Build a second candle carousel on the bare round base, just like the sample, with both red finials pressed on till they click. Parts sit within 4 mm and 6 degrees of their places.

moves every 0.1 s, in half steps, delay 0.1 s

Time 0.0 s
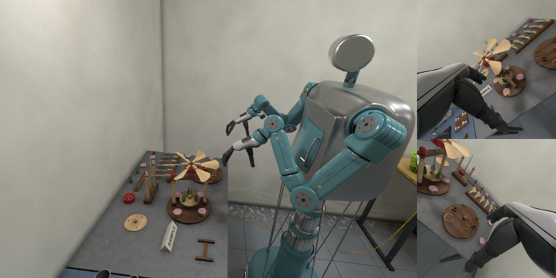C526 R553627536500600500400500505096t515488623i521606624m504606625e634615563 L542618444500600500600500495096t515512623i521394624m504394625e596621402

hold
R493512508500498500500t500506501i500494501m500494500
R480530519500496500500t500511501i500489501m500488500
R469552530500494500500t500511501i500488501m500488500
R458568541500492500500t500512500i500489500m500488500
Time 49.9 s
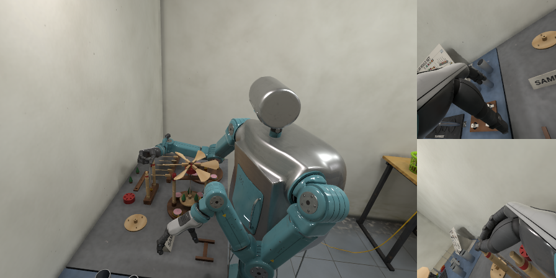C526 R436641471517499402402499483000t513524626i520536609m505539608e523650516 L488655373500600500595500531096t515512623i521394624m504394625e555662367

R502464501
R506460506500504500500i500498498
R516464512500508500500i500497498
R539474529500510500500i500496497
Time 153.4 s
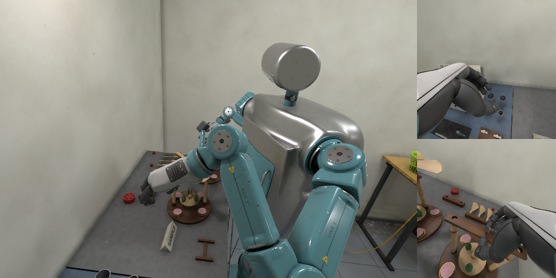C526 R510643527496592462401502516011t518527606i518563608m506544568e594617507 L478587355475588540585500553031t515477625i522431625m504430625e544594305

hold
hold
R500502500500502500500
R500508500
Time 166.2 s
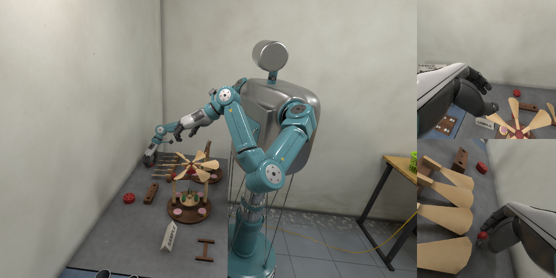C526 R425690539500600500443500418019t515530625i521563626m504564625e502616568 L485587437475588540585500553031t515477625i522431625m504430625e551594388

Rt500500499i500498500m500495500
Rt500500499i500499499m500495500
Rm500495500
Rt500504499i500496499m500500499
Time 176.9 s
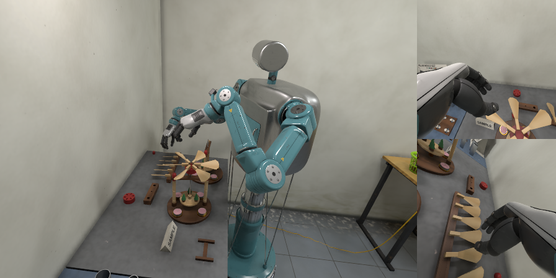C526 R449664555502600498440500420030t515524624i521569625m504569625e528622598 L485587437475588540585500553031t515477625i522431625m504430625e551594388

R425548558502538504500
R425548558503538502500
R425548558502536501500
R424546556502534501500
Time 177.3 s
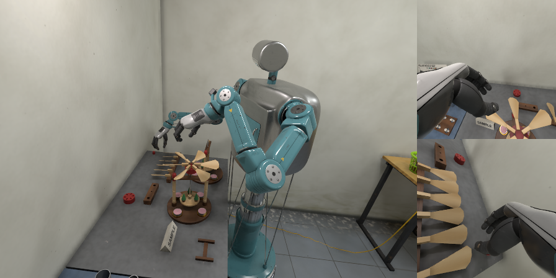C526 R433674568501600499420500440030t515524624i521569625m504569625e522622593 L486587437475588540585500553031t515477625i522431625m504430625e551594388

R435538545503530502500
R450528536503522502500
R471516518501512503500
R488504505
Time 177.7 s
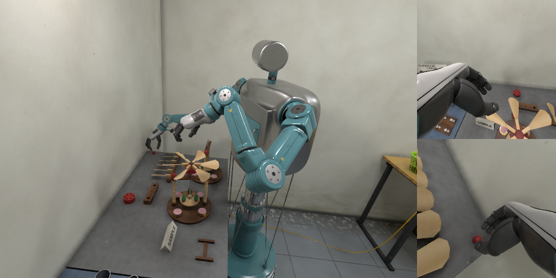C526 R421682578501600499410500457030t515524624i521569625m504569625e511618586 L485587437475588540585500553031t515477625i522431625m504430625e551594388

hold
R498498499502500501500
hold
hold
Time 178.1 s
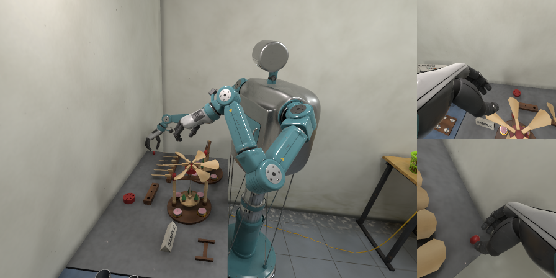C526 R420682578500600500410500457030t515524624i521569625m504569625e510617585 L485587437475588540585500553031t515477625i522431625m504430625e551594388

R501516498
R500532500
R498538499
R498532499
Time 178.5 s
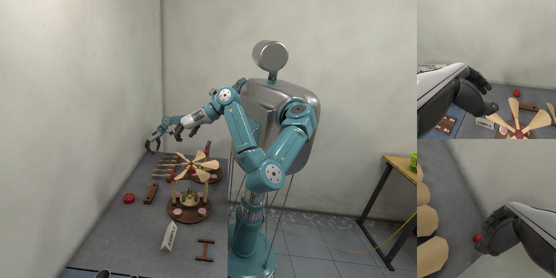C526 R420686578500600500410500457030t515524624i521569625m504569625e509617584 L486587437475588540585500553031t515477625i522431625m504430625e551594388

R500520500
hold
hold
hold
Rt500505500i500496500m500495500
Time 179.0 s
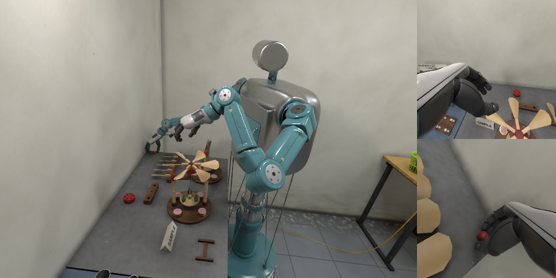C526 R420690578500600500410500457030t515524624i521569625m504569625e506616582 L485587437475588540585500553031t515477625i522431625m504430625e551594388

hold
Rt500505500i500495500m500495500
Rt500504500i500495500m500495500
Rt500504500i500495500m500495500
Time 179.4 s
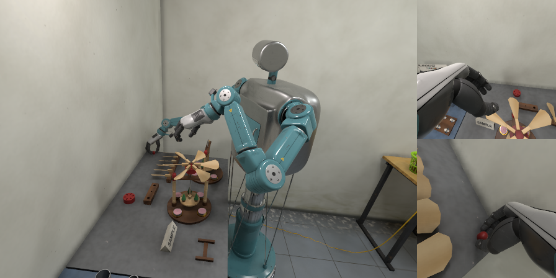C526 R420690578500600500410500457020t515529624i521564625m504564625e506616582 L485587437475588540585500553031t515477625i522431625m504430625e551594388

Rt500504500i500495500m500495500
Rt500499500i500499500m500495500
Rt500499500m500495500
Rt500505499i500497499m500500499
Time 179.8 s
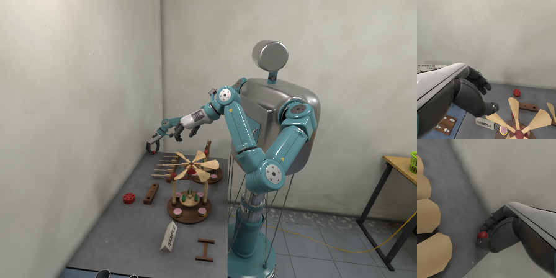C526 R420690578500600500410500457015t515530625i521561626m504558626e506616582 L485587437475588540585500553031t515477625i522431625m504430625e551594388

Rt501508498i500496499
R500488500
R503468499500502500500t500505499m500499500
R511448502502506501500i499496499
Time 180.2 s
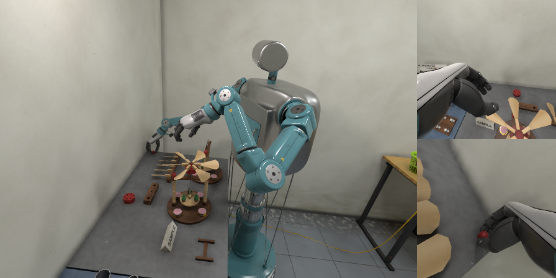C526 R420688578500600500409500458013t515532624i522561626m504560625e507616582 L485587437475588540585500553031t515477625i522431625m504430625e551594388

R523430500499508502500m500498499
R538420499499508502500
R552418498500508500500
R563424499498508499500
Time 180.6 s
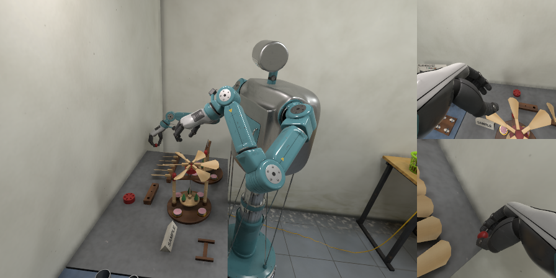C526 R426673578499600501407499463013t515532625i521560626m504559625e517620591 L485587437475588540585500553031t515477625i522431625m504430625e551594388

R570430499498508499500
R573434498499508497500e561504535
R574438499498506496500
R570448499498506496500
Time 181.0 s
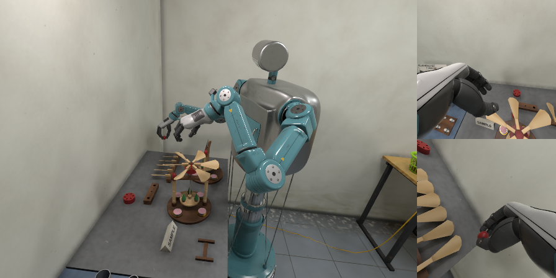C526 R441658577499600500405499468013t515532625i521560626m504559625e531622601 L485587437475588540585500553031t515477625i522431625m504430625e551594388

R558458499
R539472500499502497500
R518488501
hold
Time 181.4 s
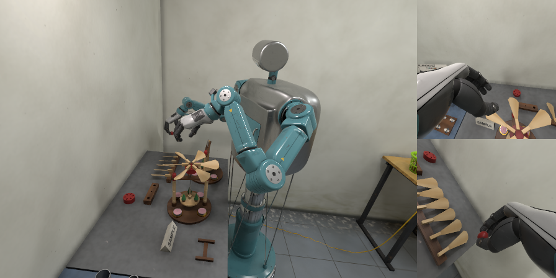C526 R452650577500600499404500471013t515532625i521560626m504559625e540621606 L486587437475588540585500553031t515477625i522431625m504430625e551594388

hold
B500501500
B502506500
B506514500
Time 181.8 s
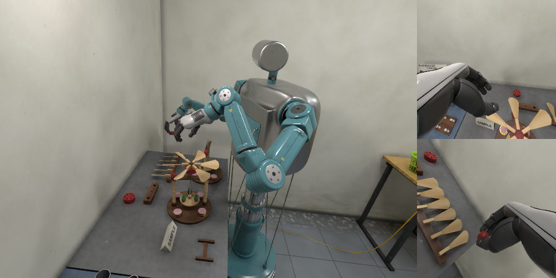C526 R452650577501600499404500471013t515532625i521560626m504559625e540621606 L486587437475588540585500553031t515477625i522431625m504430625e551594387

B511524500
B515534500
B518543500
B521549500
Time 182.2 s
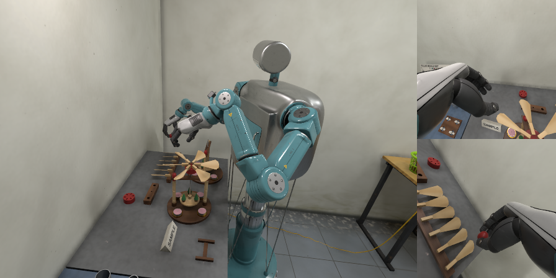C526 R451650564501600499404500471013t515532625i521560626m504559625e539621595 L484587424475588540585500553031t515477625i522431625m504430625e550594377

B523554500
Rm500500501 B525557500
B525559500
B525559500
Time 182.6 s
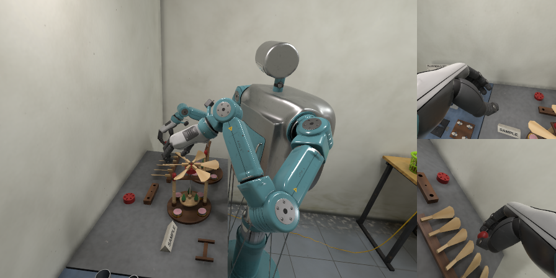C526 R448650537501600499404500471013t515532624i521560626m504559626e537621569 L482587397475588540585500553031t515477625i522431625m504430625e548594351

B524557499
B523552499
B520547500
B517540500
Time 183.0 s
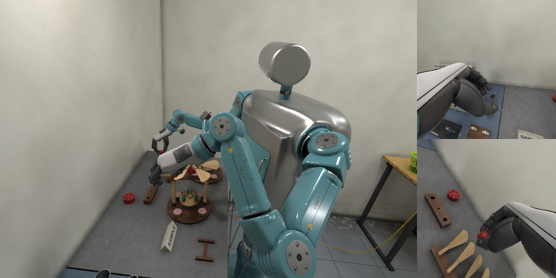C526 R446650510501600500404500471013t515532624i521560626m504560626e535621541 L479587370475588540585500553031t515477625i522431625m504430625e545594323

Ri500496499m500498499 B513532500
B510523500
B506513500
hold
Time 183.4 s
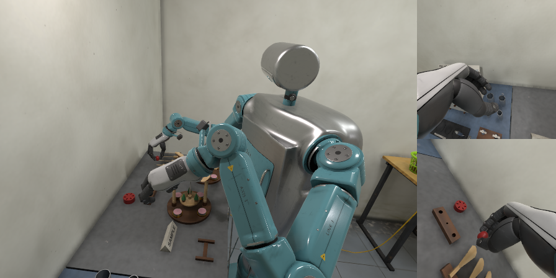C526 R444650495501600500404500471013t515532624i521560626m504559626e533621524 L478587355475588540585500553031t515477625i522431625m504430625e544594306

hold
hold
hold
hold
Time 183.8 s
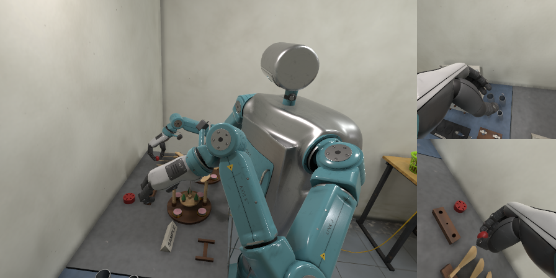C526 R445650496501600499404500471013t515532625i521560626m504559626e533621524 L478587356475588540585500553031t515477625i522431625m504430625e544594306

hold
hold
hold
hold
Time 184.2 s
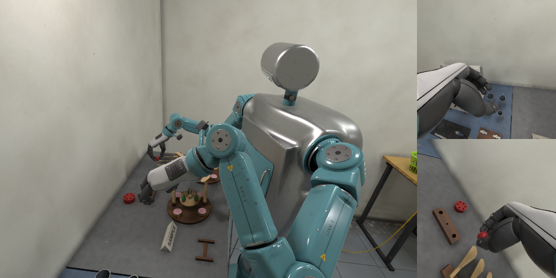C526 R444650496501600499404500471013t515532625i521560626m504559626e533621524 L478587356475588540585500553031t515477625i522431625m504430625e544594306

R517492510500502500500
R539482525
R560476537500504500500
R571474545500506500500
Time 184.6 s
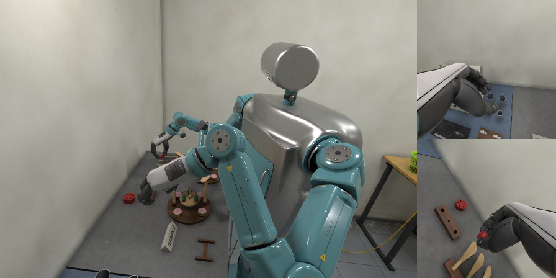C526 R450647499500600499404500472013t515532624i521560626m504559626e537620526 L478587356475588540585500553031t515477625i522431625m504430625e544594306

R578474549501506498500
R580474553501506498500
R581478556501506498500
R580482557500506500500
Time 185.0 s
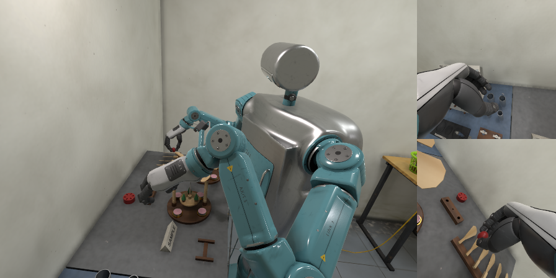C526 R469641511500600500403500477013t515532624i521560626m504559626e558618529 L478587356475588540585500553031t515477625i522431625m504430625e544594306

R580486557500506500500
R580488557501506498500e576492479
R579490559501504498500e571492476
R578492561501504498500
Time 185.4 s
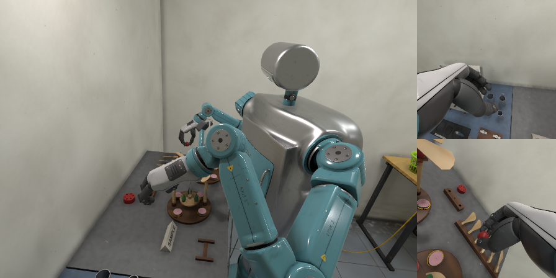C526 R484638522500600500402500481013t515532624i521560626m504559626e571617527 L478587355475588540585500553031t515477625i522431625m504430625e544594306

R578496561501506498500
R578500561500506500500
R577502563500506500500
R574502561
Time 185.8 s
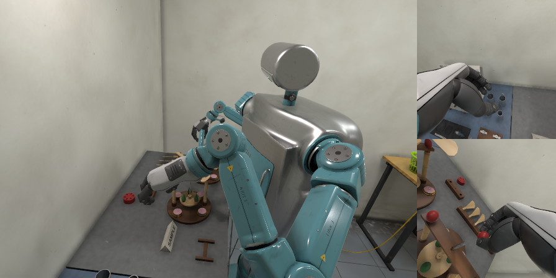C526 R500638536499600500401499484013t515532624i521560626m504559626e586614521 L478587355475588540585500553031t515477625i522431625m504430625e544594306

R562504552501504498500
R548506541
R526504522
hold
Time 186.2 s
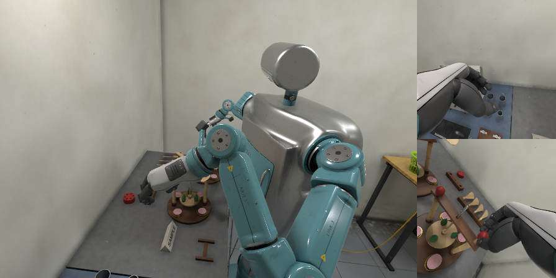C526 R513638546500600500401500487013t515532624i521560626m504559626e594610517 L478587356475588540585500553031t515477625i522431625m504430625e544594306

R500500500
hold
hold
R500506500
R499512497
